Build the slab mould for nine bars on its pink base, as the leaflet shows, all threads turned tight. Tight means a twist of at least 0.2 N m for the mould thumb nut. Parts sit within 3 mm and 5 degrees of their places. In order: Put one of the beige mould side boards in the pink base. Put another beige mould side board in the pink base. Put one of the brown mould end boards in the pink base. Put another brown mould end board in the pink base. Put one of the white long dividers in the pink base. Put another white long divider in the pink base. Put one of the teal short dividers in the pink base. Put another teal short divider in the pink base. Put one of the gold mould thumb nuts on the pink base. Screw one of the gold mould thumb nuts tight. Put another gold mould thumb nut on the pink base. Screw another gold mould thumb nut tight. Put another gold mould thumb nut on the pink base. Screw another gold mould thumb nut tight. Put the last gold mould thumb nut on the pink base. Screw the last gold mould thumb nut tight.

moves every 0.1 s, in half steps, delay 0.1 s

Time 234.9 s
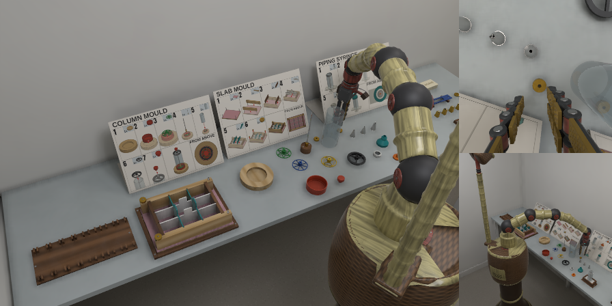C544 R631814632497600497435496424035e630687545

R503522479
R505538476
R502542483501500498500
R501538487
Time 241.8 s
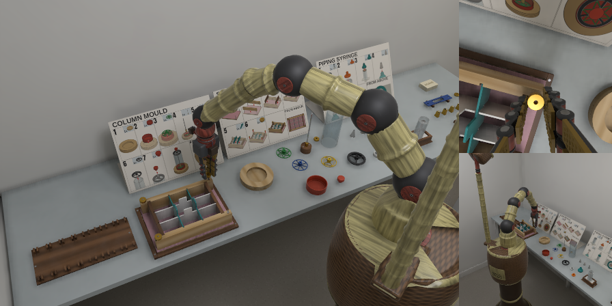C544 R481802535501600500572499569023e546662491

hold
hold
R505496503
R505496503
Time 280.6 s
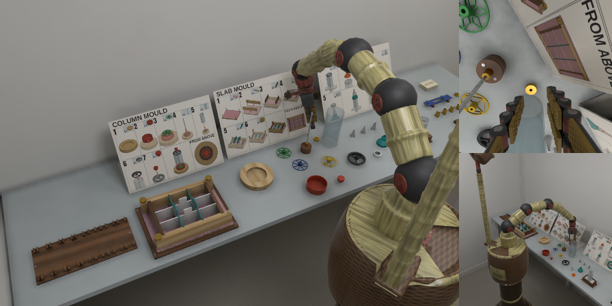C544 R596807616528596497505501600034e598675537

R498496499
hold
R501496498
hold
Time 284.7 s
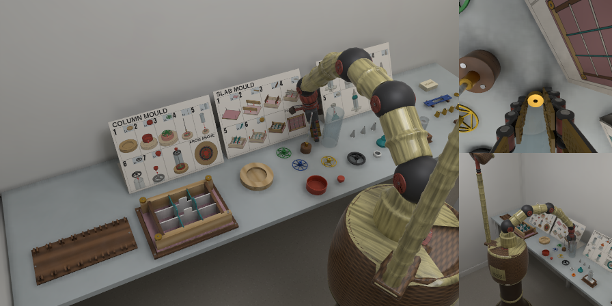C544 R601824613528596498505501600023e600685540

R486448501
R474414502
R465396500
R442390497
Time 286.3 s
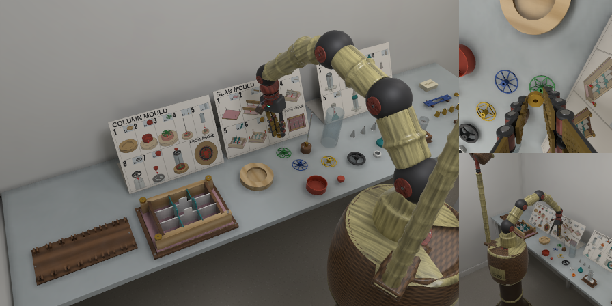C544 R553796587524597494423523559023e578661522

R466496432476418512500
R466496432476418512500
R464496433476416512500
R464494433476416512500
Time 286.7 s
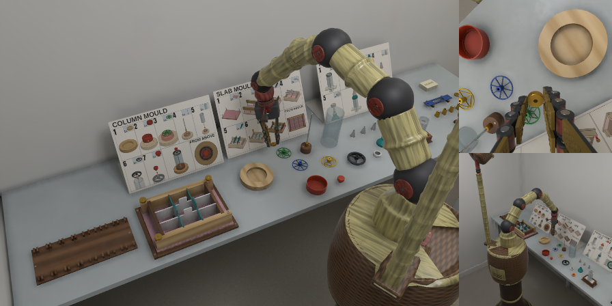C544 R546796574521597491402522504023e575656516

R464496433477416514500
R464494434479418515500
R464496434479418515500
R464496434479418515500
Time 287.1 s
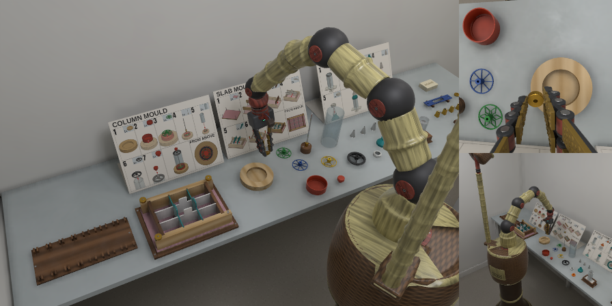C544 R538795561518597487416509447023e571653511

R466496432479416517500
R464494434482416519500
R466496434482418519500
R464496434482418519500
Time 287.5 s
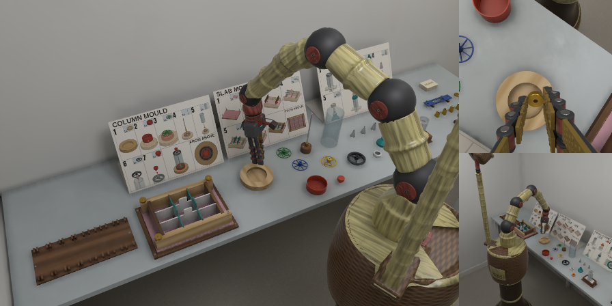C544 R531795548516597484459492409023e568650505

R466496434482418519500
R466496434484416520500
R464496434484416520500
R464494434485416522500
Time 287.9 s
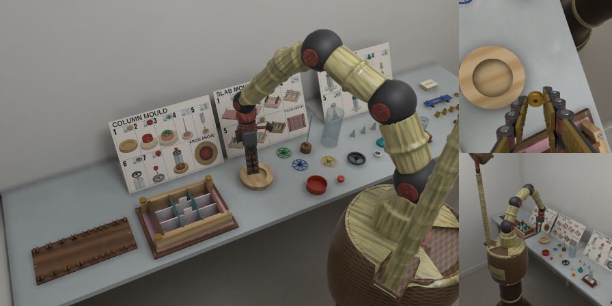C544 R523795535513597481517479404023e564648500

R466496436485418522500
R466496436485418524500
R466496436485418524500
R466494436487418524500
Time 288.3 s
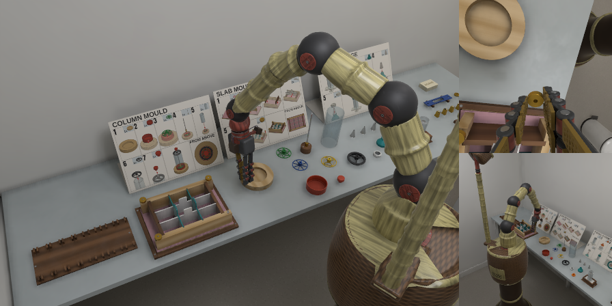C544 R516795522510597478570477432023e561647494

R466494436488418526500
R466496434488418526500
R464496433488420526500
R461500429489428523500
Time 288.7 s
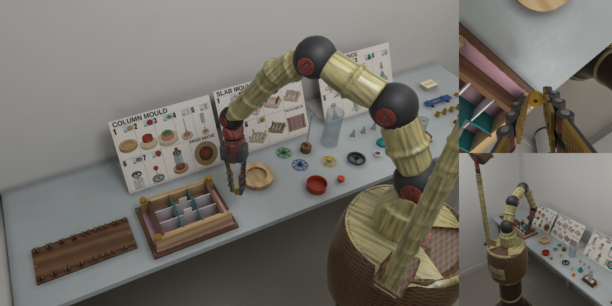C544 R508795508508596475598488483023e558646488

R461506429492442520500
R473522447495464514500
R487534470498484509500
R500526492
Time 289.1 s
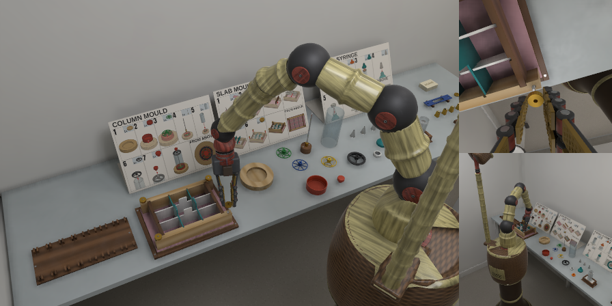C544 R501798496506596473598499518023e553648482

R502510501
hold
hold
hold
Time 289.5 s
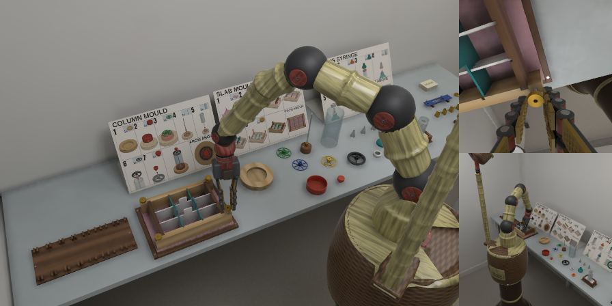C544 R501801496505596472598500519023e552650482

hold
hold
R505496503
hold
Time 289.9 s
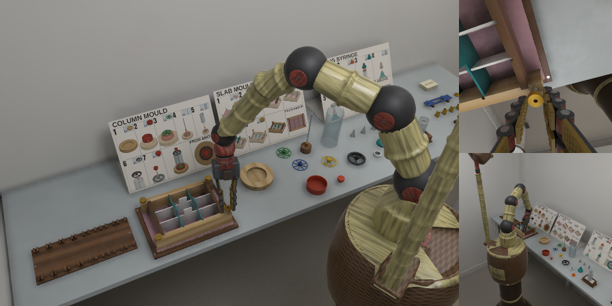C544 R500801496505596472598500519023e552650482

hold
hold
hold
R502500500
R500504500
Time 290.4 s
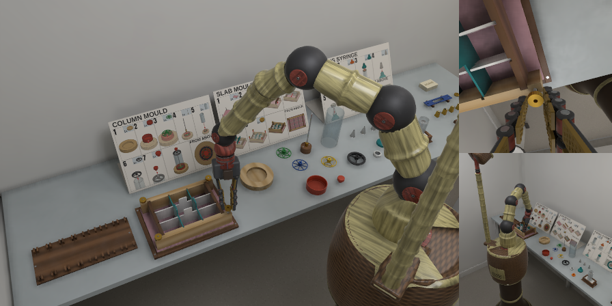C544 R501801496505596472598500519023e552650482

R500506500
R502504500500502500500
R504502501
R504502501
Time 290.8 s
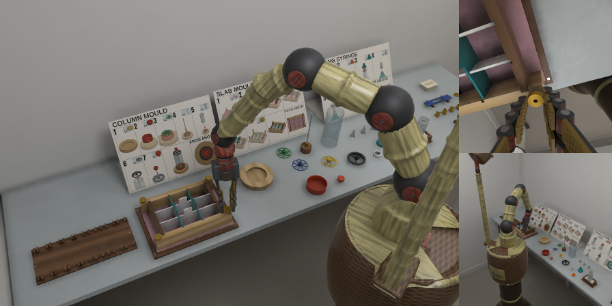C544 R500802496505596472598500518023e551651482

R502504500
R502504500
hold
hold
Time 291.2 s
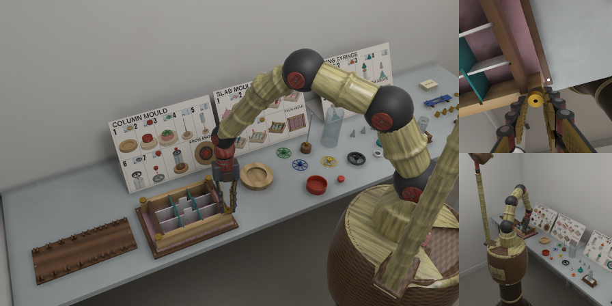C544 R500804496505596472598500518023e551652483

hold
R502500500
R502502500
R502502500
hold
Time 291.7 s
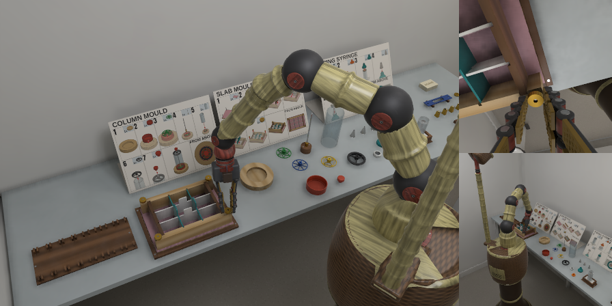C544 R501804496505596472598500518023e551653483

hold
R502500500498500500512
hold
hold
hold
